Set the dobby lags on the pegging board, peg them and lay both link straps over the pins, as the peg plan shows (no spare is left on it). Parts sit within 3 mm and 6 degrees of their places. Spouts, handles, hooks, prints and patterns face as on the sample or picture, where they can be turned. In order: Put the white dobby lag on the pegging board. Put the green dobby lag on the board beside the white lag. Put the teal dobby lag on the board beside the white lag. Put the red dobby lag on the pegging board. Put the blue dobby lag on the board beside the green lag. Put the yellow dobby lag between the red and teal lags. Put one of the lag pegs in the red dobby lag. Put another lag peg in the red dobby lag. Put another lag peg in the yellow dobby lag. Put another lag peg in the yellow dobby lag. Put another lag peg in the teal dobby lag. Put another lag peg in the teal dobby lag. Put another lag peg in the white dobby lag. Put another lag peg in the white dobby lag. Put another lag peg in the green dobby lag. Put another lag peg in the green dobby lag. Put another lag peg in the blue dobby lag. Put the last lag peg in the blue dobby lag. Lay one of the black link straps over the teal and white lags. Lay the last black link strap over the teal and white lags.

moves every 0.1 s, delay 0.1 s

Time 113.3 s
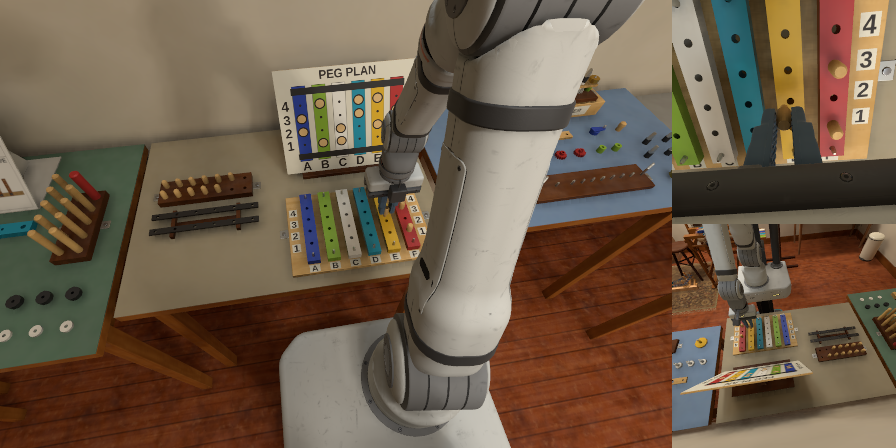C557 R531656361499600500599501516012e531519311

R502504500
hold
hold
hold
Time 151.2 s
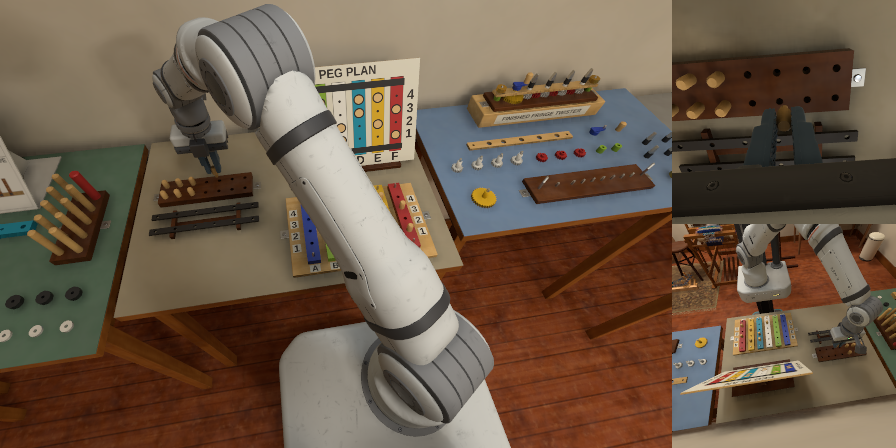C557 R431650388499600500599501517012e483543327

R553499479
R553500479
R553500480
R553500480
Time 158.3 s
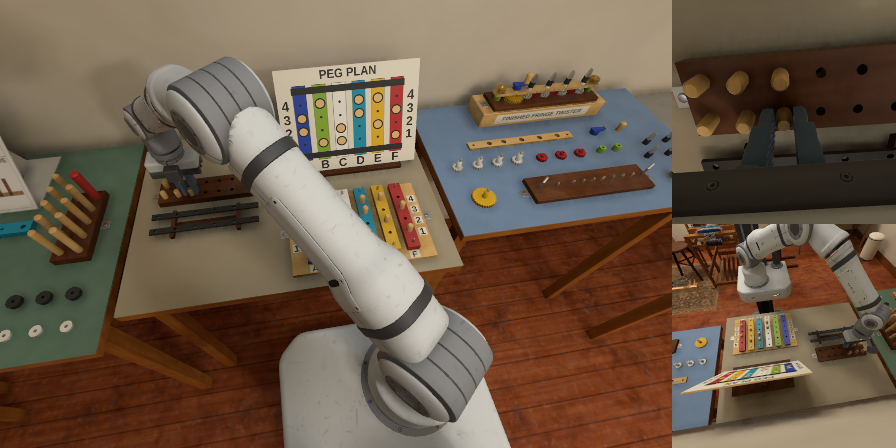C557 R407665385500600500599500517013e467560329

hold
R500495500
R500487500
R506476497
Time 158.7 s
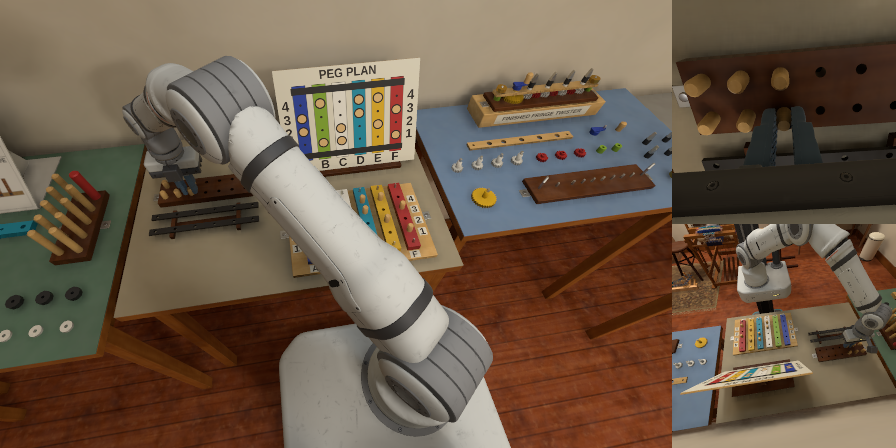C557 R407663385500600500599500517012e467559329

R516466493
R529467488
R541478484
R548490480
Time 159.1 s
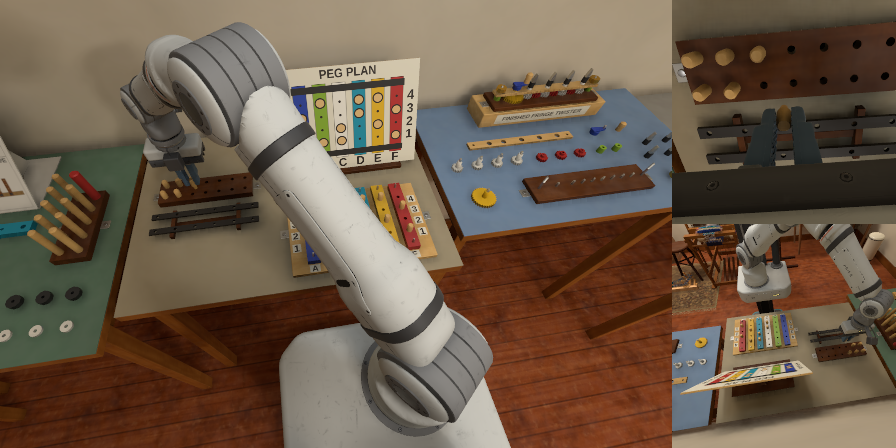C557 R418651380500600501599500517012e476546324

R551496479
R552499479
R551500479
R551500479
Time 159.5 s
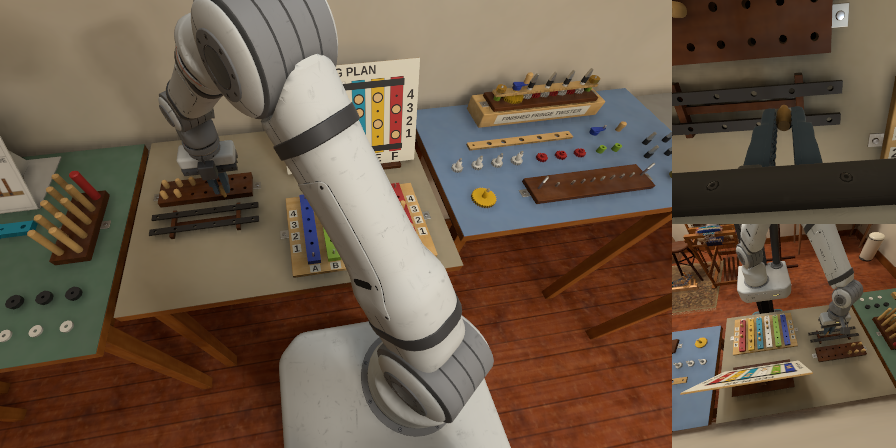C557 R439650371500600500599500517012e488533318

R551500479
R552500480
R551500480
R551500479
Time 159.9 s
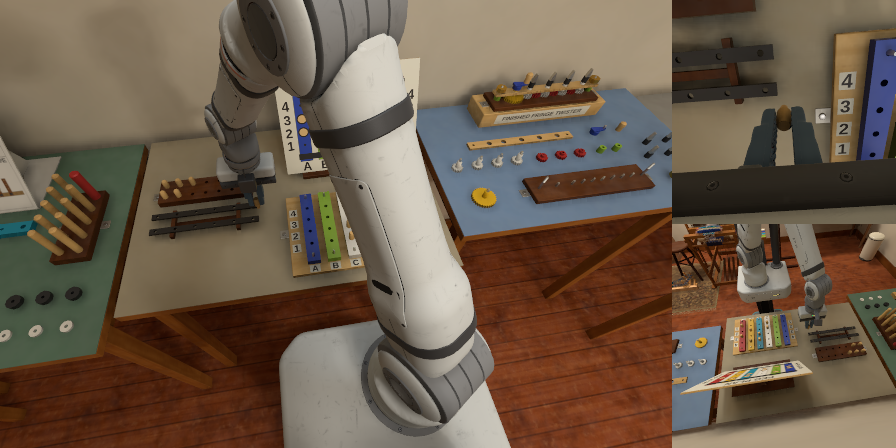C557 R460650363500600500599500517012e500524311

R551500479
R551500479
R551500480
R550503480500501499500
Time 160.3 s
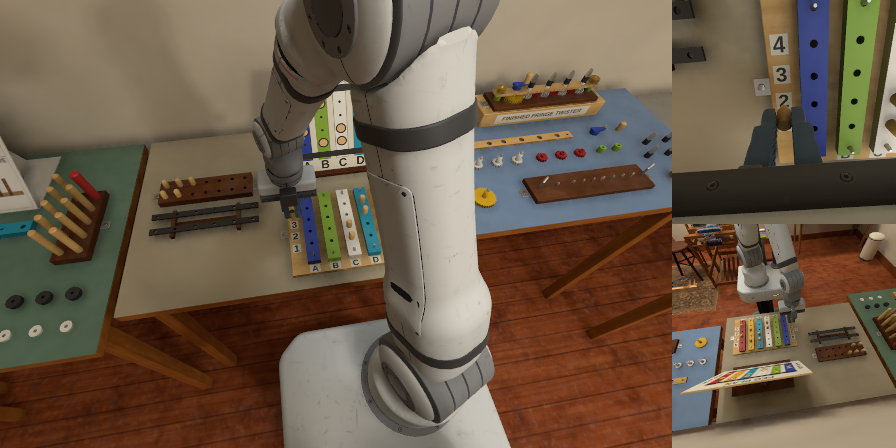C557 R482650354499600500599501517012e512518304

R549508481
R539513485
R524516491
R510514496
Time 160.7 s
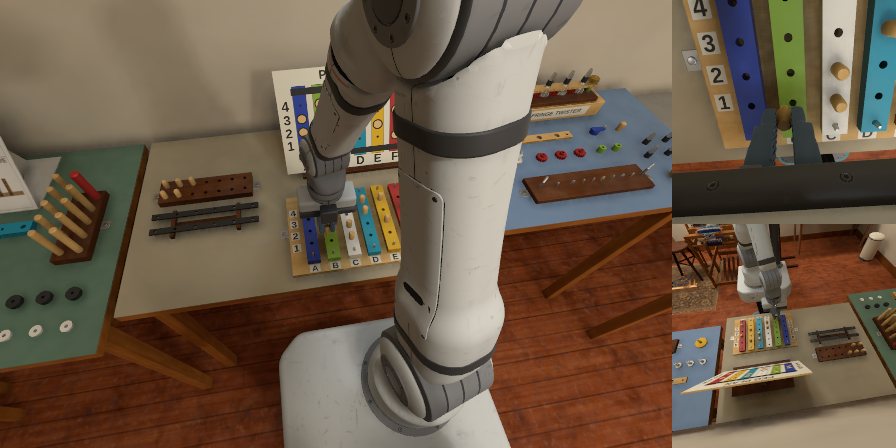C557 R497655347500600500599500516012e517517303

hold
hold
hold
R500500500
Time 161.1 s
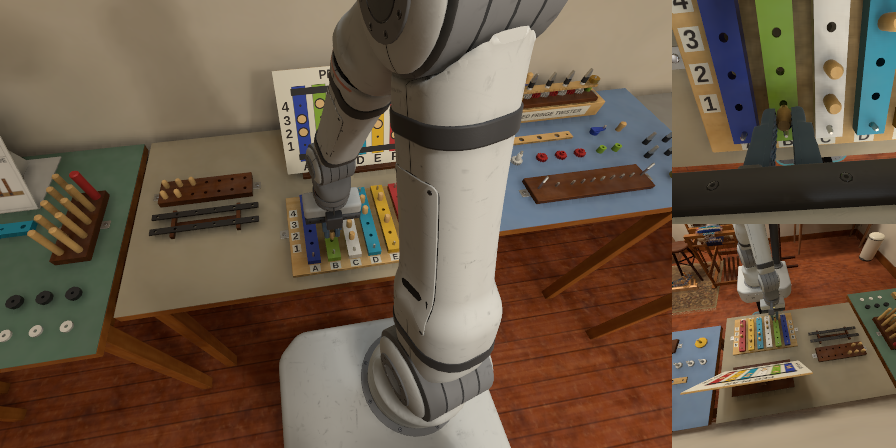C557 R498657347500600500599500516012e517517304

hold
R500502500
R499504500501500500500
R499507501
R500508500
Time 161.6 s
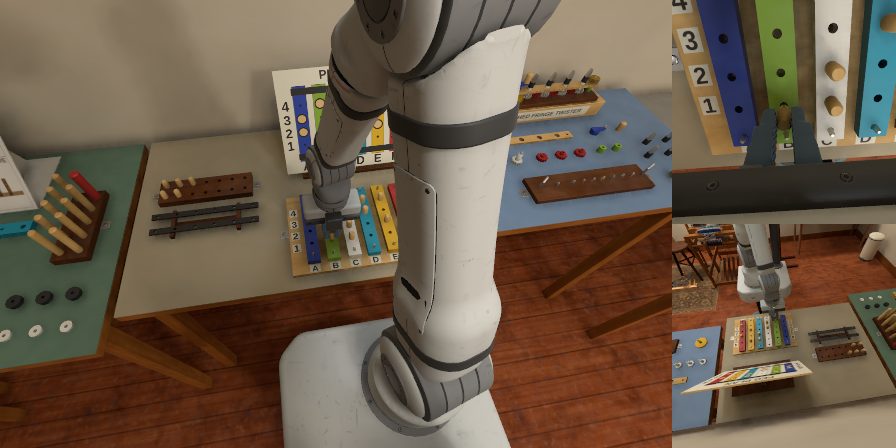C557 R498658347500600501599500516012e516518306

R500509500
R501510499
R501512499
R501513499
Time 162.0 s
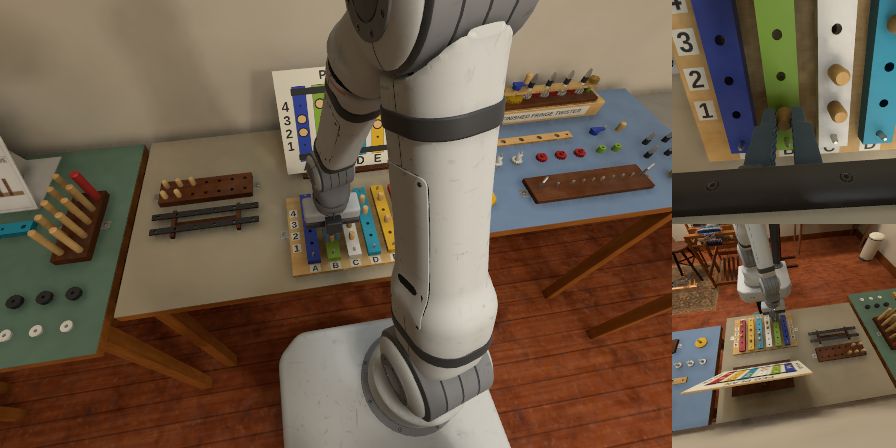C556 R498661347500600501599500516012e515519309

hold
R500507499
hold
hold
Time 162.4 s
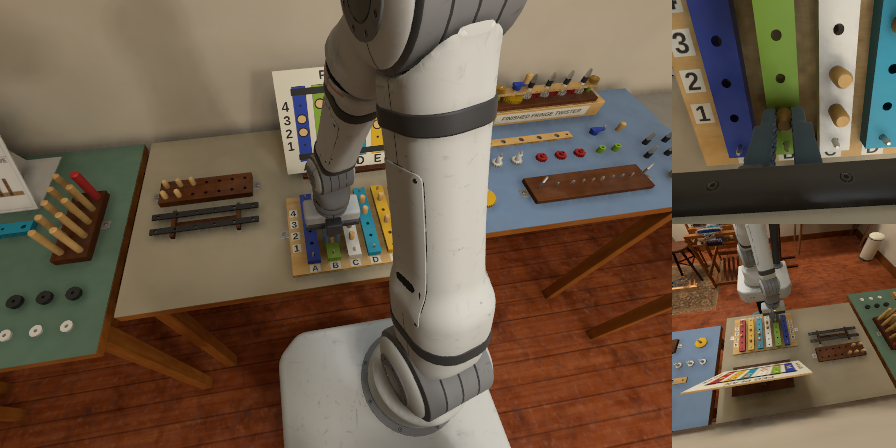C556 R498662347500600501599500516012e514520310

R500504499
R500501499499500500510
R500500499499500500507
hold
hold
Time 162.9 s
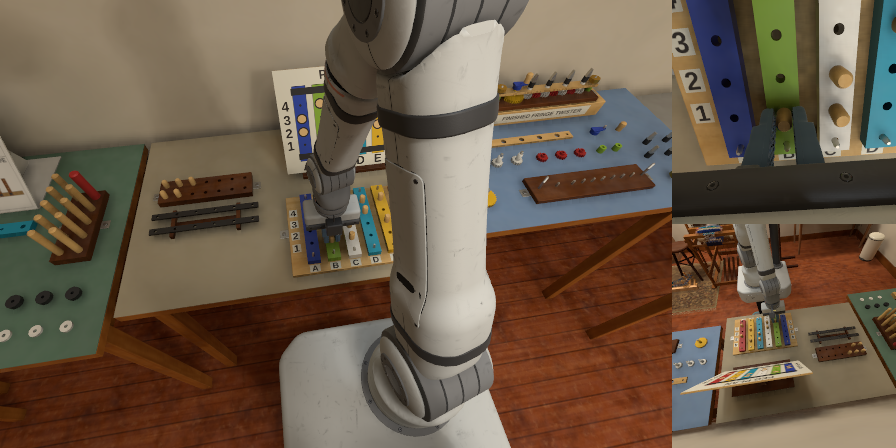C557 R498662347500600501599500516019e514520309

R500499500
R500492500
R497484501500500500504
R483482508
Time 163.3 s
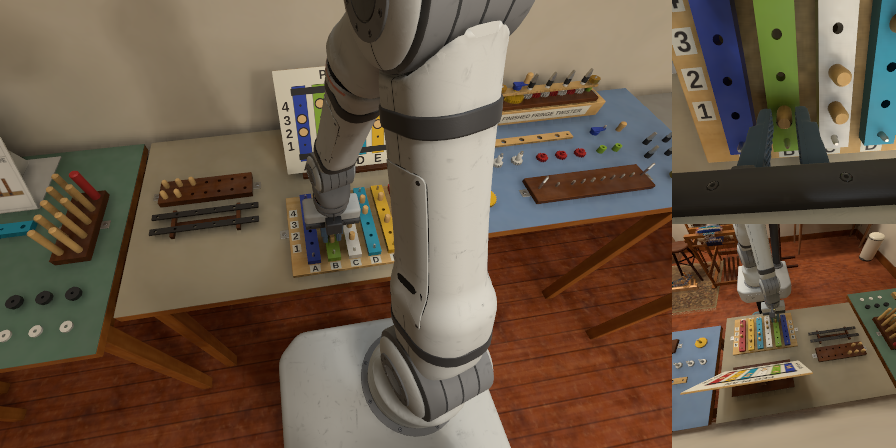C557 R498659347500600501599500516023e515518306

R467485516
R456492522
R453496523
R452499524
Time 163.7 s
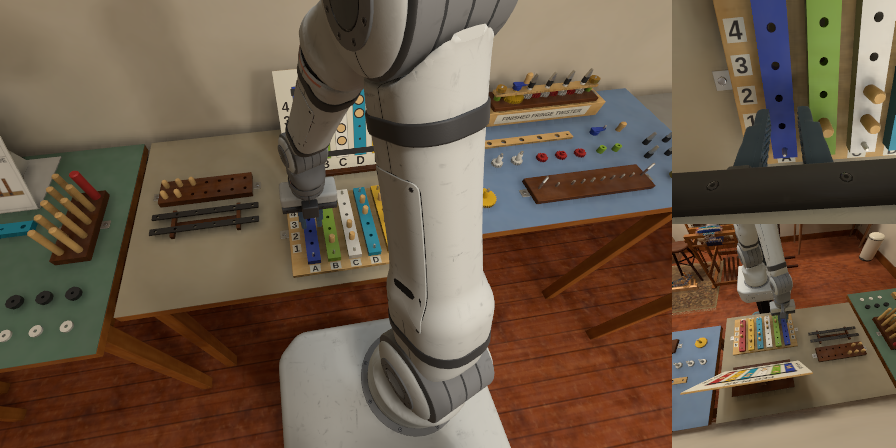C557 R482655355501600501599499516023e509520308

R451500524
R452500524
R452499524
R452500524
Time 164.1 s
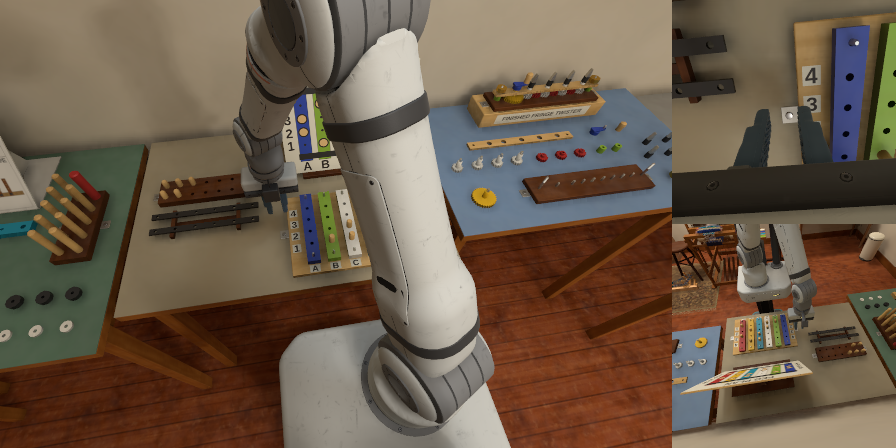C557 R462655365501600501599499516023e498527315

R452500523500500501500
R452500523
R452499524
R451500524
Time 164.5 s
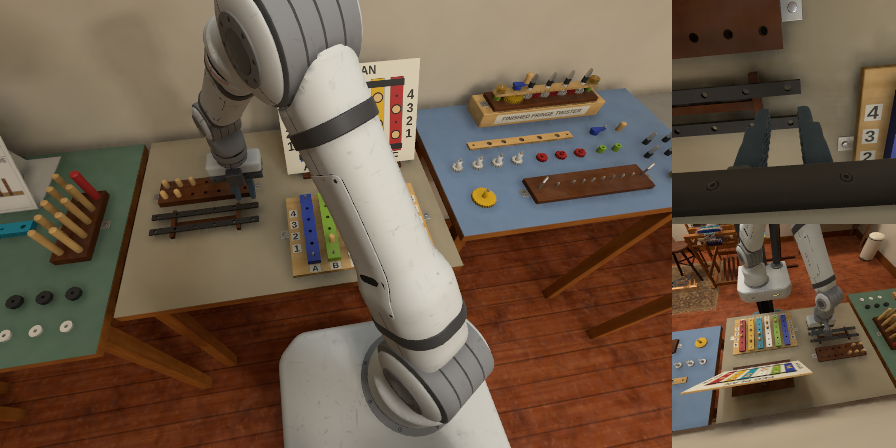C557 R442655376500600500599499516023e488536321

R452500524
R452500523
R452500524500500501500
R452503524
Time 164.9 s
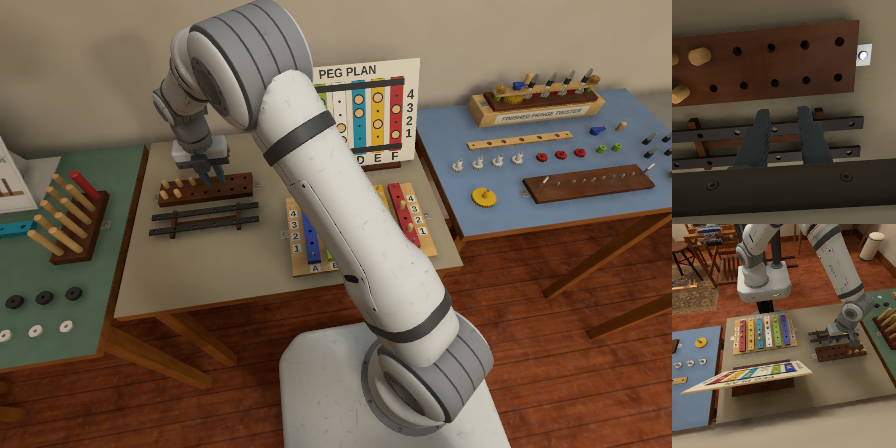C557 R422655386500600500599500516023e477548328

R454507523
R464515517
R476522511
R489521506
